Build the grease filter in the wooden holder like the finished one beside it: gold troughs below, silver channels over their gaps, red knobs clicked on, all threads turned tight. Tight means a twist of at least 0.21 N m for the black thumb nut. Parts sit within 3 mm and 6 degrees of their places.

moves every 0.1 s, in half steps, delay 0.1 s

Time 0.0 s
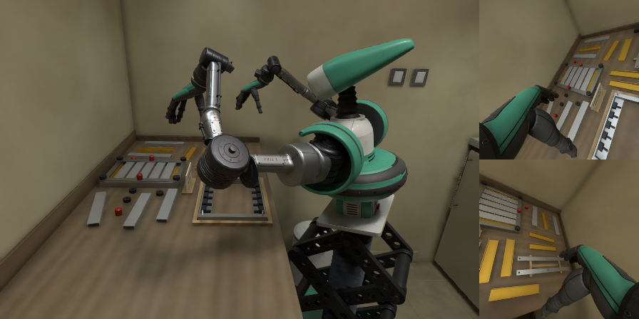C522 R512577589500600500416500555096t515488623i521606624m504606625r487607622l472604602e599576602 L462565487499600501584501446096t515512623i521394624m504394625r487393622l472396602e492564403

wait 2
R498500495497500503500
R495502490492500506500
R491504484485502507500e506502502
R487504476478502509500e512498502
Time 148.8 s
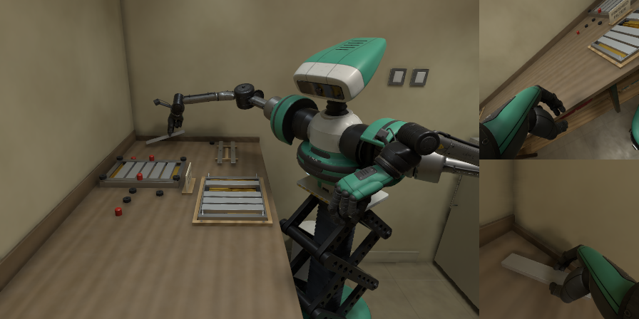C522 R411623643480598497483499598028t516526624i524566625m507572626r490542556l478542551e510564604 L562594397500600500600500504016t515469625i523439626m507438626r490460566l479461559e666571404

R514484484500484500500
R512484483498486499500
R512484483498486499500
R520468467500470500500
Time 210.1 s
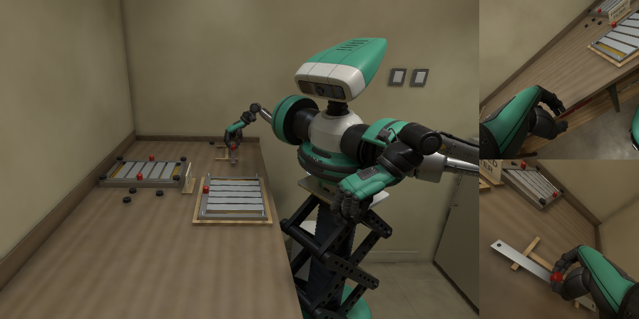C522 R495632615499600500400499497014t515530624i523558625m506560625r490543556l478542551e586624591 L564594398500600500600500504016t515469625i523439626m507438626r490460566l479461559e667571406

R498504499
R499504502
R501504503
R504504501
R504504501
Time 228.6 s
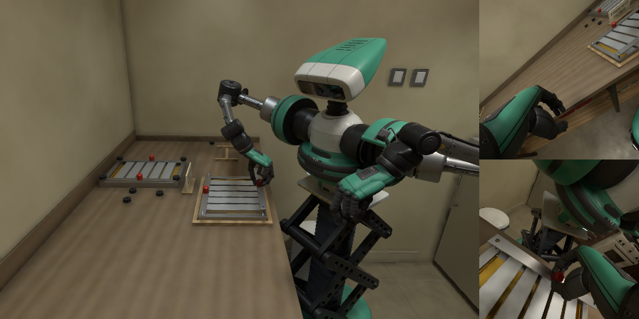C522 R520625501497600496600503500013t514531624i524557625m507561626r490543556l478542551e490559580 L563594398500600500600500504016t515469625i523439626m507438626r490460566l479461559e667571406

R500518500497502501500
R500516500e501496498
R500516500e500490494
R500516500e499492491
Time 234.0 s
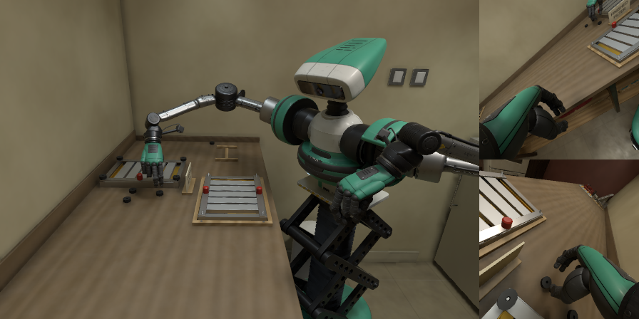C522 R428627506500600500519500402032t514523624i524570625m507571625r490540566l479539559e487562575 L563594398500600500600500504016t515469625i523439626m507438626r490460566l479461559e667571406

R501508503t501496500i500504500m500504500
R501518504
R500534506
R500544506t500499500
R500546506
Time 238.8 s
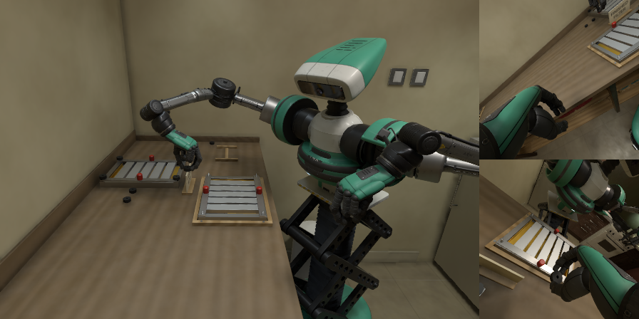C522 R457607494501600499600499496020t516528624i524563625m506564625r490542556l478541551e484554553 L564593397500600499600500504016t515469625i523438626m507438626r490460566l479461559e667571405

B503536499
B503547499
B504552500
B504551500
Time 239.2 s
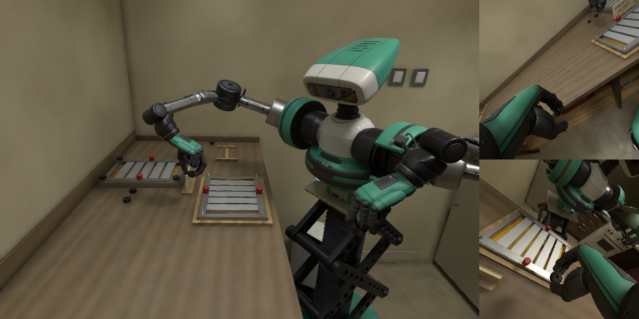C522 R465606478500600500600500496020t516528624i524563625m506564625r490542556l478541551e492554538 L572594381500600500600500504016t515469625i523439626m507438626r490460566l479461559e675571389

B504545500
B502534499
B501519500
hold
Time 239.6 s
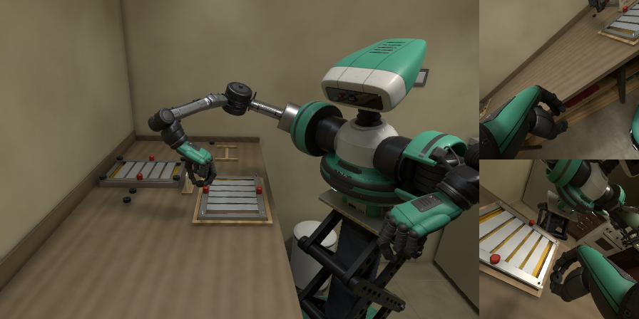C522 R472606463500600501600500496020t516528624i524563625m506564625r490542556l478541551e499554524 L579594367500600501600500504016t515469625i523439626m507438626r490460566l479461559e682571376

hold
hold
hold
hold
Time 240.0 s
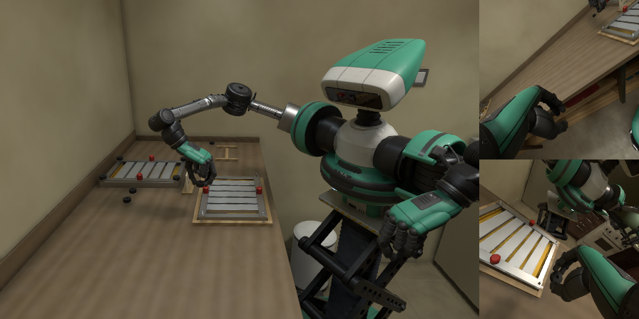C522 R471607466501600500600499496020t516528624i524563625m506564625r490542556l478541551e499554525 L578593369500600500600500504016t515469625i523438626m507438626r490460566l479461559e681571376

hold
hold
hold
Rt500515496r500501499
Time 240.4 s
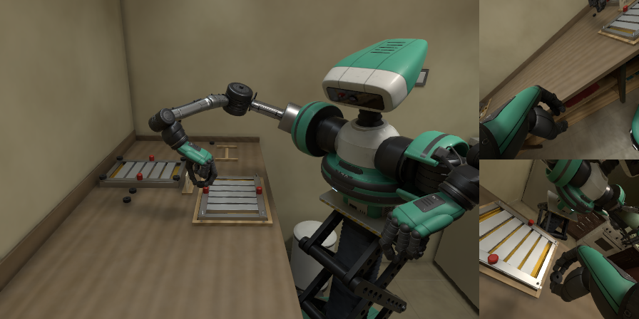C522 R471606465500600500600500496020t516528624i524563625m506564625r490542556l478541551e499554524 L578594368500600500600500504016t515469625i523439626m507438626r490460566l479461559e682571376

R500500500
hold
R502510501
R502526501
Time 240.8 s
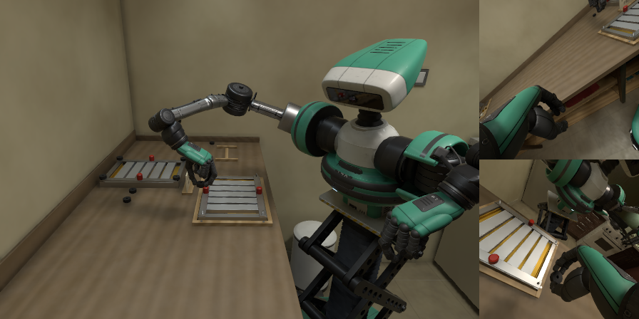C522 R472607465500600500600500496020t515528624i524563625m506564625r490543556l478541551e499554525 L578594368500600500600500504016t515469625i523439626m507438626r490460566l479461559e682571376

R500548500
R501562498
R501564498
R502556501
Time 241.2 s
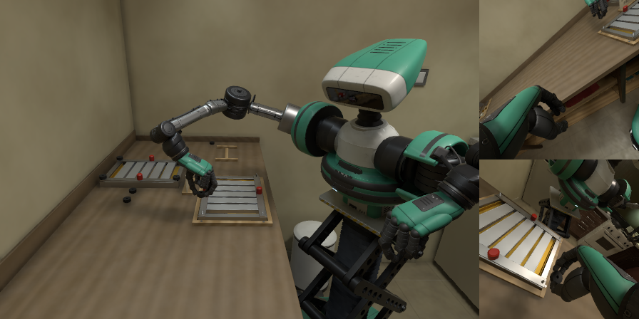C522 R472618465501600500600499496020t515528624i524563625m506564625r490543556l478541551e497558524 L578594368500600500600500504016t515469625i523438626m507438626r490460566l479461559e682571376

R502538501
R500520500
R500508500
R500504500
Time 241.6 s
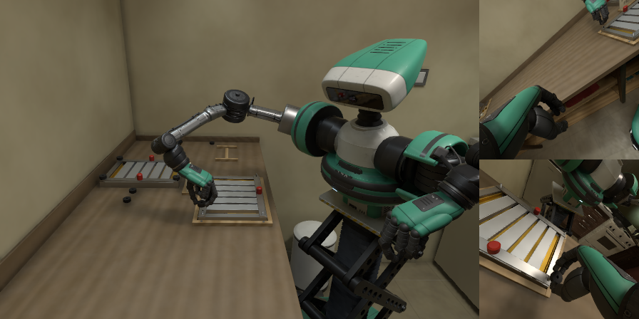C522 R472624465500600500600500496020t515528624i524563625m506564625r490543556l478541551e497560524 L578594368500600500600500504016t515469625i523439626m507438626r490460566l479461559e682571376

hold
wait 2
R500502500
R501506503
R501510503
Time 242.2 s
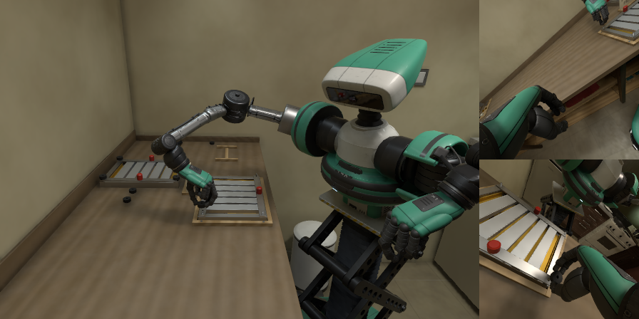C522 R472625465500600500600500496020t515528624i524563625m506564625r490543556l478541551e497561524 L578594368500600500600500504016t515469625i523438626m507438626r490460566l479461559e682571376

R501514503
R502516501
R500514500
R500510500
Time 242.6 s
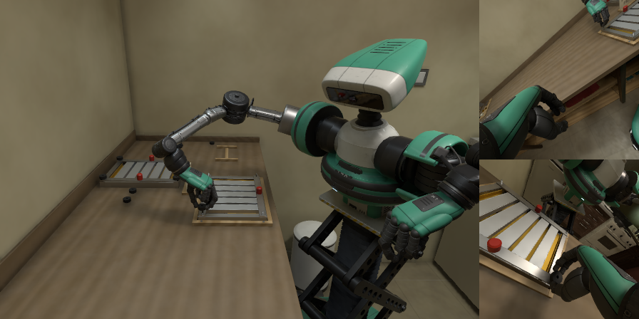C522 R472628465500600500600500496020t515528624i524563625m506564625r490543556l478541551e497562524 L578594368500600500600500504016t515469625i523439626m507438626r490460566l479461559e682571376

hold
R499504502
hold
hold
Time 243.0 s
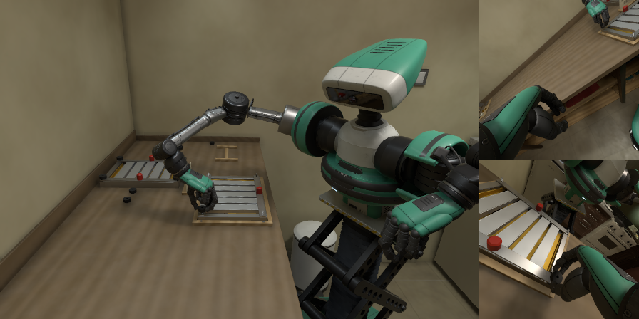C522 R472629465500600500600500496020t515528624i524563625m506564625r490543556l478541551e496562524 L578594368500600500600500504016t515469625i523439626m507438626r490460566l479461559e682571376

R500500500
hold
hold
R500502500500544500500t500516495m500491496
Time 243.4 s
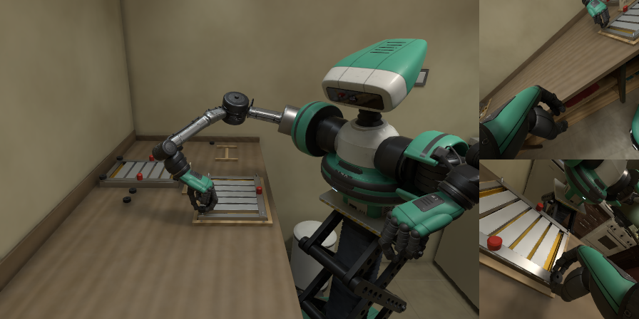C522 R472629465500600500600500496020t515528624i524563625m506564625r490543556l478541551e496562524 L578594368500600500600500504016t515469625i523439626m507438626r490460566l479461559e682571376

R501504498502590501500i499493498
R500502500500614500500
R500502500500616500500
R500502500498616499500
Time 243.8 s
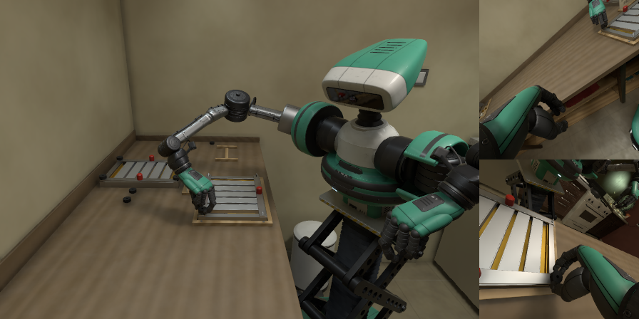C522 R472630465500600501574501433019t514529624i524563625m506564625r490543556l478541551e500561541 L578594369500600500600500504016t515469625i523439626m507438626r490460566l479461559e682571376

R498502499500616500500
R498502499499610502500
R498502499499602502500
R498502499497588501500e533470534
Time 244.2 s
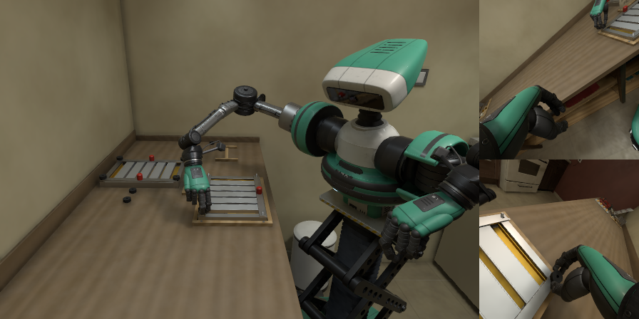C522 R472630465500600501514501401019t514529624i524563625m506564625r490543556l478541551e509560557 L578594368500600500600500504016t515469625i523439626m507438626r490460566l479461559e682571376

R498502499498576499500
R499502497500568500500
R499502497501566498500
R500502500501564498500t502516496e510436470
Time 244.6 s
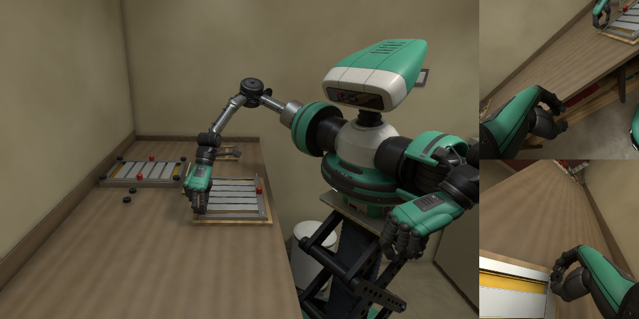C522 R472630464500600500461500408019t514528624i524562625m506563625r490543556l478541551e513548557 L578594368500600500600500504016t515469625i523439626m507438626r490460566l479461559e682571376

R499502502501564498500e502474482
R499504502502562501500e491512497
R499504502502572501500e480532497
R497502501501594498500e469518466
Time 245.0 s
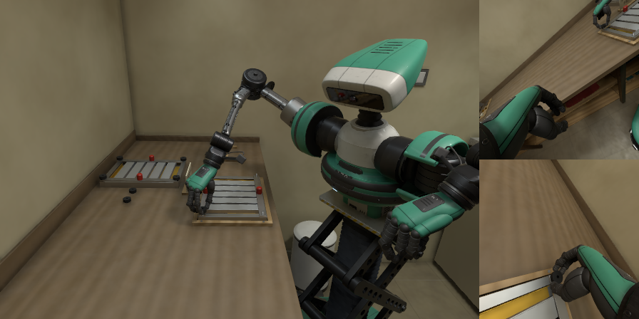C522 R472630464500600500425500434019t514529624i524562625m506564625r490543556l478541551e512548555 L578594368500600500600500504016t515469625i523439626m507438626r490460566l479461559e682571376

R497504501501610498500
R497504501502616501500
R497504501502616501500e465486393
R497504501503618499500e464510397
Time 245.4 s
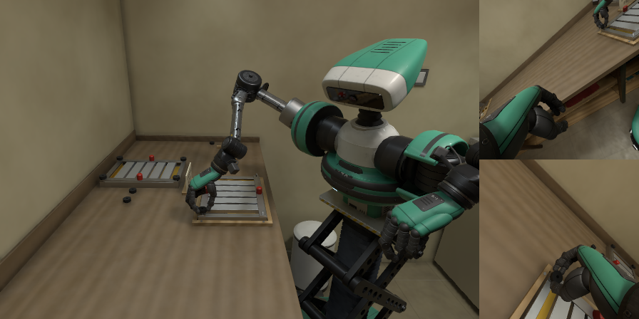C522 R472630464500600499400500503019t515528624i524562625m506563625r490543556l478541551e506544538 L578594368500600500600500504016t515469625i523438626m507438626r490460566l479461559e682571376

R499504504503618499500e465528410
R499504504503616497500
R499504502501616496500e481528421
R501504503501616496500t502517495m500493498e481542438
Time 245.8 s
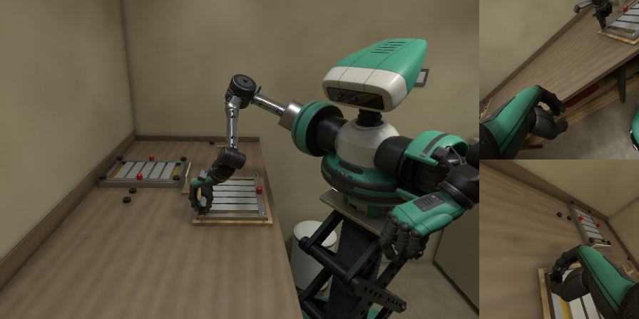C522 R471630464499600500434500575019t515528624i524562625m506563624r490543556l478541551e500549521 L578594368500600500600500504016t515469625i523439626m507438626r490460566l479461559e682571376

R501504503501596498500e481552457
R501504503501554496500
hold
hold
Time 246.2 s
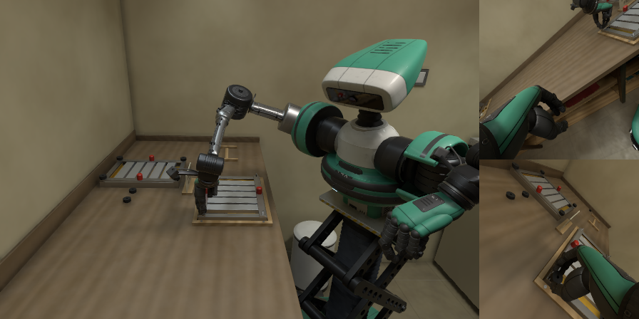C522 R471630465499600500482500598020t514528624i524562625m506563625r490543556l478541551e498555516 L578594368500600500600500504016t515469625i523439626m507438626r490460566l479461559e682571376

R502504501501500498500
Rt502510498i499496499m500496499
R502504501501498498500t500501500i500499500m500499500
R502504501501494498500t500499500i500501500m500501500
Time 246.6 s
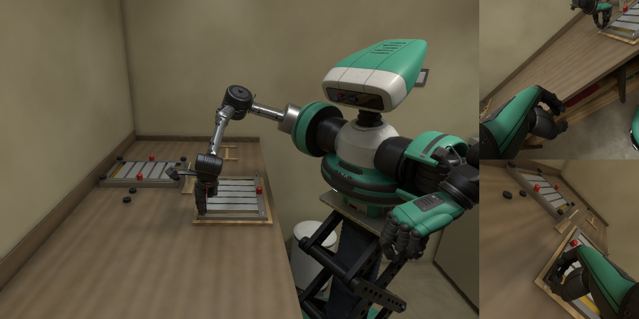C522 R471630465499600500481500598021t514527625i524562625m506564625r490543556l478541551e498555515 L578594368500600500600500504016t515469625i523438626m507438626r490460566l479461559e682571376

Rt500499500i500502500m500502500
R503504499499474497500t500498500i500503500m500503500
R503502499499430497500t500498500i500503500m500503500
R503498499500394500500t500495500i500506500m500506500r500499502l500499502e508484564
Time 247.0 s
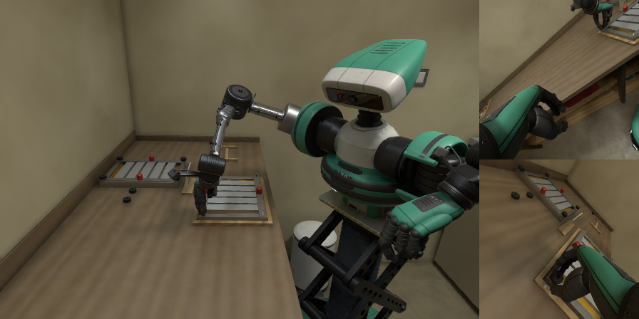C522 R471631464500600500450500587027t514525625i524565625m506567625r490543556l478541551e498554519 L578594368500600500600500504016t515469625i523438626m507438626r490460566l479461559e681571376

R504498501500380500500t500497500i500506500r500498506l500499503
R502498501500378500500t501498500r500499505
R502498501500378500500r500499503l501499505
R500498500500378500500r500498504
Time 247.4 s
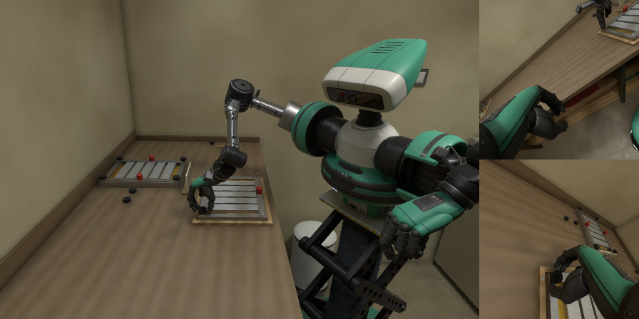C522 R472630464500600501404500529034t515522625i524571625m506571625r490541561l478540555e502552537 L578594368500600500600500504016t515469625i523439626m507438626r490460566l479461559e682571376

R500498500498378499500l500500503e538540623
R500498500497382501500l500500502
R499498502497390501500r500500502l500500502e540528579
R499500502497398501500e536496550
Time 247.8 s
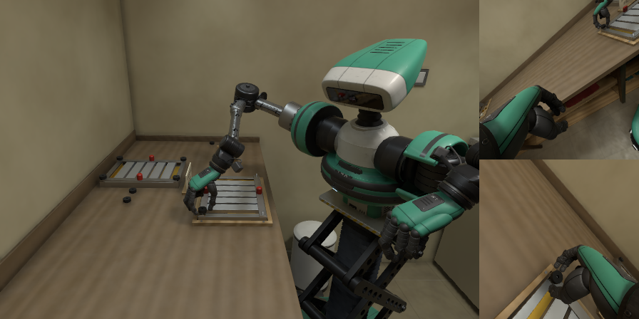C522 R472631464500600501415501448034t515522625i524571625m506571625r490539564l478540558e509559558 L578594369500600500600500504016t515469625i523439626m507438626r490460566l479461559e682571376

R498498499498410499500
R496498499498422499500r500501501e511494512
R496498501498428499500
R495498502498426499500
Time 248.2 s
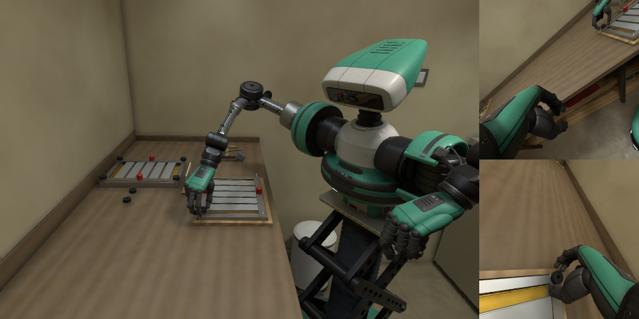C522 R472630464500600501459501409034t515522625i524571625m506571625r490540566l478540559e512558561 L578594368500600500600500504016t515469625i523439626m507438626r490460566l479461559e682571376

R497498501498424499500
R499500502498422499500
R500500500500412500500
R500500500500396500500
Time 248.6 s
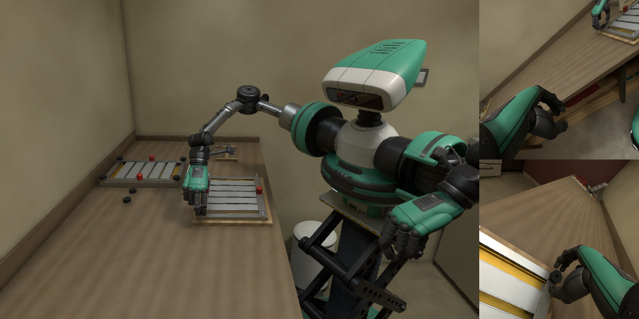C522 R472631465500600501514501401034t515522625i524571625m506571625r490540566l478540559e508562556 L578594368500600500600500504016t515469625i523439626m507438626r490460566l479461559e682571376

R499500497497384501500
R501500498498380499500
R500500500500378500500
R500500500500378500500
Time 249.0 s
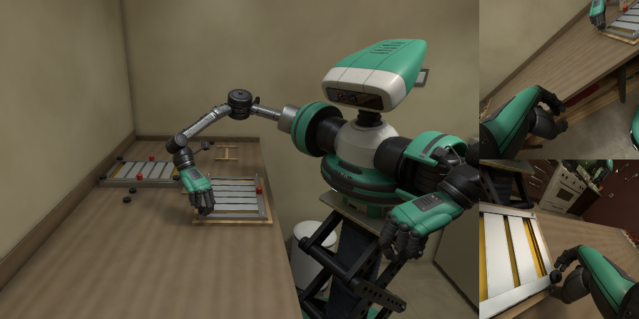C522 R472630464500600500583500444034t515522625i524571625m506571625r490540566l478540559e499563538 L578594368500600500600500504016t515469625i523439626m507438626r490460566l479461559e682571376

R500502500499378502500
R500502500501376503500
R500500500501376503500
R501500503501378503500e499502441
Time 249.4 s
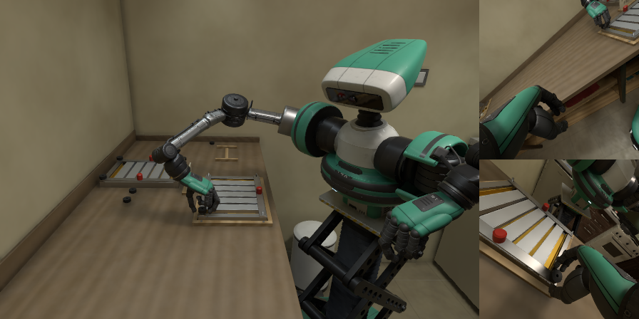C522 R472630464501600499596500527034t515522625i524571625m506571625r490540566l478540559e496563518 L578594368500600500600500504016t515469625i523439626m507438626r490460566l479461559e682571376

R501498504501404503500
R500498506503450503500
hold
R499500502501498503500
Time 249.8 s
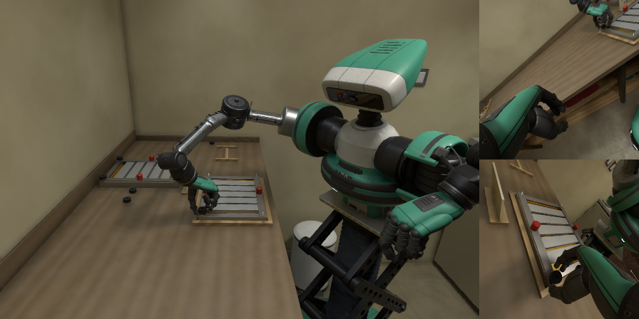C522 R472630465500600500576500565034t515522625i524571625m506571625r490540566l478540559e496563514 L578594368500600500600500504016t515469625i523439626m507438626r490460566l479461559e682571376

hold
hold
hold
R500500500500502500500t500504500i499498500m501498500
R500500500500504500500t500506500i499496500m501495500
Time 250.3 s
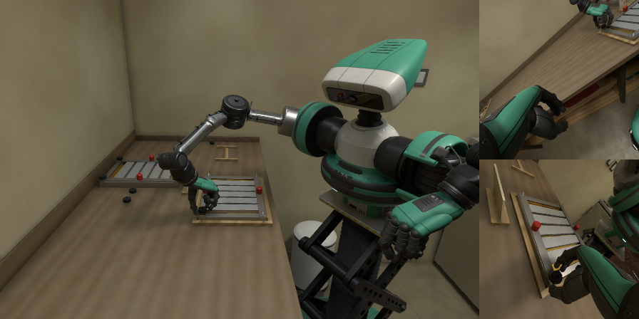C522 R472630465500600500576500565034t515522625i524571625m506571625r490540566l478540559e496563514 L578594368500600500600500504016t515469625i523439626m507438626r490460566l479461559e682571376

R500500500500506500500i500496500
R498500499500514500500t500505500i500496500m500495500
R499500497501552498500t500500499i500496500m500495500e501496509
R499500497501594498500i500496500m500495500
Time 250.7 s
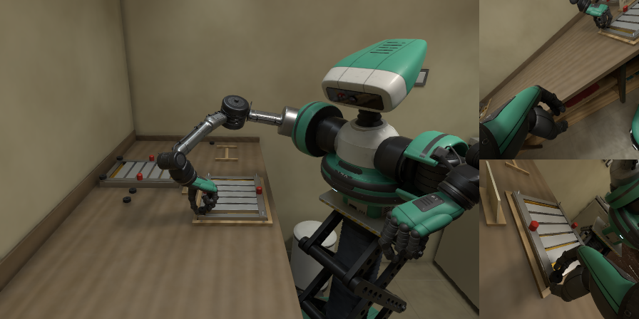C522 R472631464500600500590500544024t515527624i524565625m507565626r490540566l478540559e496563514 L578594368500600500600500504016t515469625i523439626m507438626r490460566l479461559e682571376

R497498501500616500500i500498500m499500500
R497498501500622500500t500508499m499497499r500500499
R498498499500624500500t501514497i499495498m499494497r500500497l500500498
R500498500500624500500t502519495i498492497m500492496l501500497
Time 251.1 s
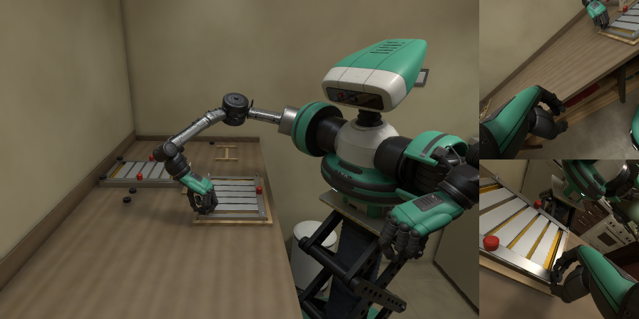C522 R472631464500600501592501461020t514529624i524565625m506564625r490540564l478540558e497563529 L578594368500600500600500504016t515469625i523439626m507438626r490460566l479461559e682571376

R502498501498622499500t502516496r500500497
R502498501498622499500r500500497l501501498
R502496501498618499500t502514496i499493498m500494498l500500498
R501496498498612499500t502516496i499492498m500493498r500500497l500500498
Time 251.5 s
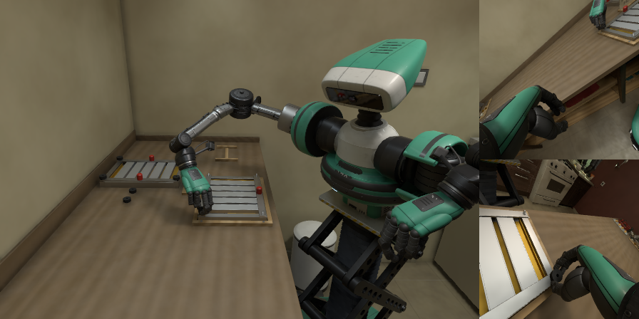C522 R472631465500600501540501408019t514530624i523565625m506564625r490540561l479540556e505562551 L578594368500600500600500504016t515469625i523438626m507438626r490460566l479461559e682571376

R501498498497600501500r500500497l500500498
R501498498497586501500l500501498
R501498498500578500500t503516495r500501497l500501498
R501498496500574500500
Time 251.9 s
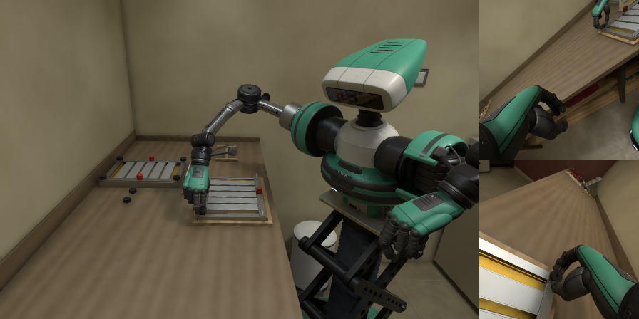C522 R472631465500600500477500403019t514529624i524564625m506563625r491540558l479541553e511559560 L578594369500600500600500504016t515469625i523439626m507438626r490460566l479461559e682571376

R501498496500572500500l500501498e510460495
R503498499502570501500t504517495r499501499e503478492
R501498498502572501500e492508493
R498500499502584501500e481520483
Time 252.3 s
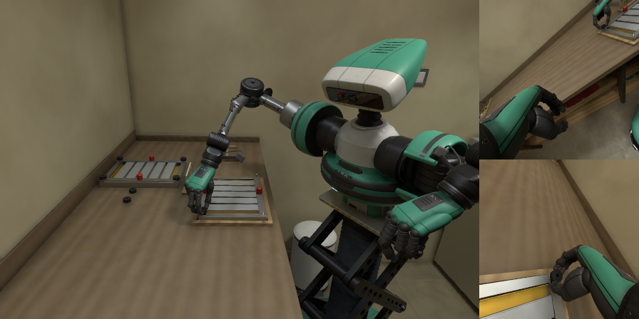C522 R472631464501600500433501426019t514529624i524564625m506563625r490541557l478542551e512555560 L578594368500600500600500504016t515469625i523439626m507438626r490460566l479461559e682571376

R498498499502596501500i499493498r500502499e471502456
R498500499502608501500
R496500499504616501500
R496500499504622501500e460468383
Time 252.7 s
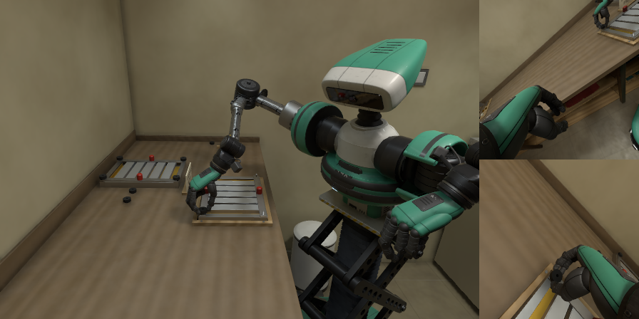C522 R472631464501600499400501490019t515529624i524564625m506563625r490543556l478542551e506551547 L578594368500600500600500504016t515469625i523439626m507438626r490460566l479461559e682571376

R496500499504624501500
R496500501504624501500e471500386
R496500501504624499500
R496500501503624499500
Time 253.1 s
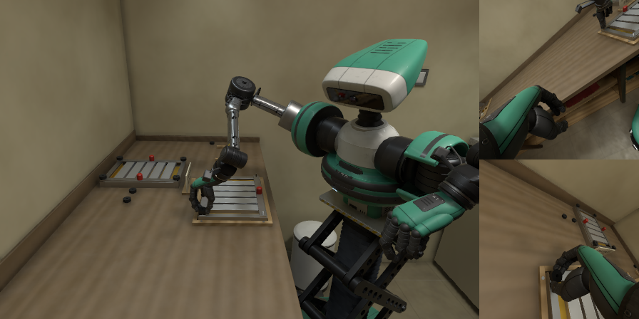C522 R472631464500600499429501570019t515529624i524564625m506563625r490543556l478542551e500550525 L578594368500600500600500504016t515469625i523439626m507438626r490460566l479461559e682571376

R496500499503622499500e484536431
R497500501503588499500e485542459
R497500501503542499500
hold
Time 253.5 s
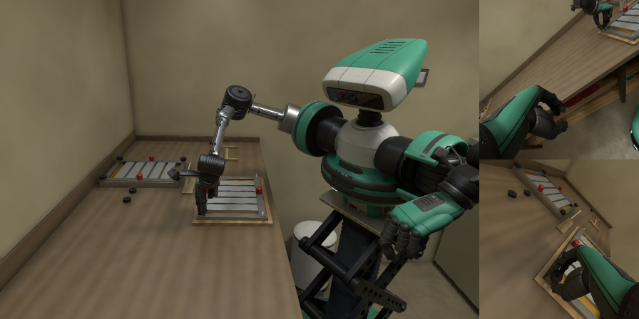C522 R472631464500600499482501598019t514529624i524564625m506563625r490543556l478542551e498556516 L578594368500600500600500504016t515469625i523439626m507438626r490460566l479461559e682571376

hold
R499500502503498499500t504516495i499494498m499495498
R500500500503496499500t502507498i500497499m500498499
R500500500501494498500t500499500i500501500m500501500
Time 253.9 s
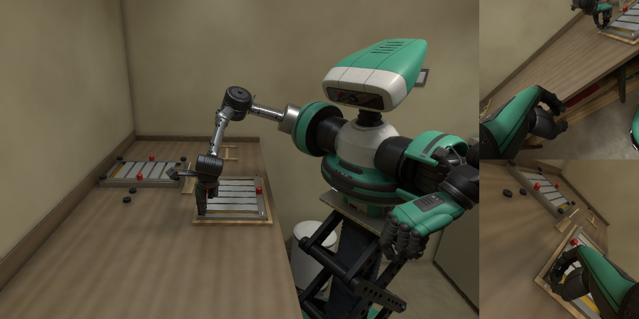C522 R472631464500600500481500598020t515529624i524564625m506563625r490543556l478542551e498556516 L578594368500600500600500504016t515469625i523439626m507438626r490460566l479461559e682571376

R498500499501486498500i500501500
R497500501500448500500t499498500i500501500m500502500e508474513
R497500501500406500500t500498500i500502500m500502500
R500498500500382500500t500496500i500504500m500504500
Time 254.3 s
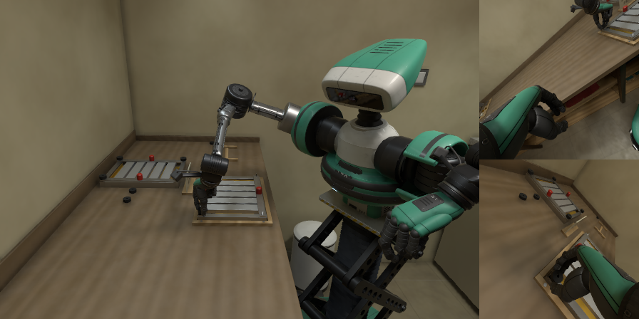C522 R471631464500600500449500586024t514526624i524566625m506566625r490543556l478542551e499552520 L578594368500600500600500504016t515469625i523439626m507438626r490460566l479461559e682571376

R502498501500378500500t500495500i500505500m500506500r500498504l501498502
R502498501499378502500l501498503
R502498501499378502500t501498500m500503500r500498507l501498506
R502498501497378501500r500500504l500499505e532536621
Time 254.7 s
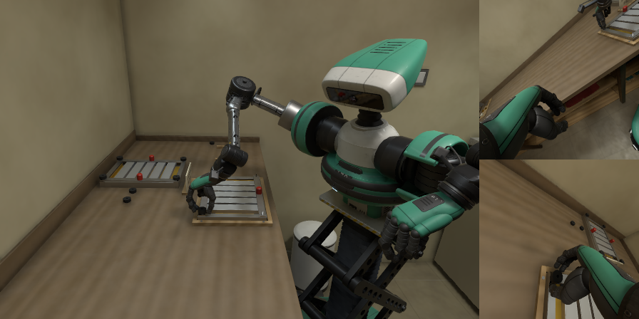C522 R472631464500600501401500516034t514522624i524571625m506571625r490541560l479540554e503550539 L578594368500600500600500504016t515469625i523439626m507438626r490460566l479461559e682571376

R500498500498380499500r500500504
R499498502497388501500l500500502
R499500502497394501500r500500502l500500502e536512561
R499500502498406499500r500500502e527480526
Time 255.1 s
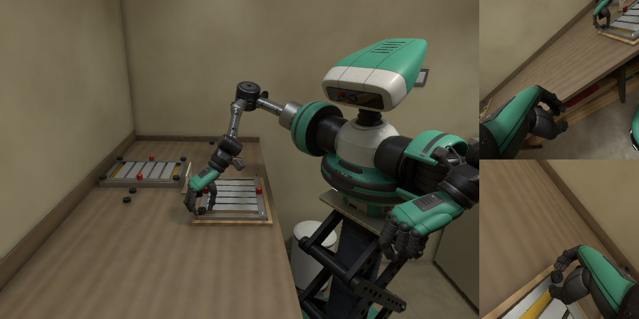C522 R472631464501600501421501439034t515522624i524571625m506571625r490541564l479539558e511557558 L578594369500600500600500504016t515469625i523439626m507438626r490460566l479461559e682571376

R496496501497420501500
R494496500497430501500r500499501
R496500501498432499500
R496500501500428500500
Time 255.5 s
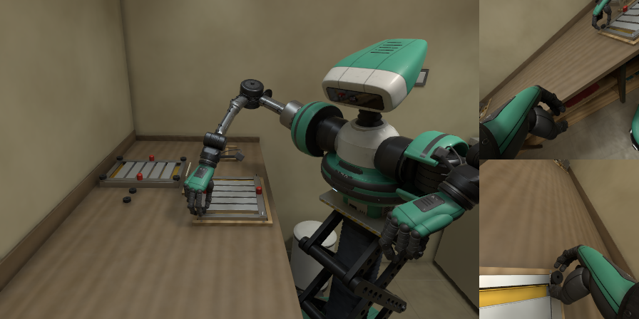C522 R472631464500600500464500407034t515522624i524571625m506571625r490540566l478539559e512557560 L578594368500600500600500504016t515469625i523439626m507438626r490460566l479461559e682571376

R497500501499424502500
R499498502499422502500
R499500502500410500500
R500500500500394500500
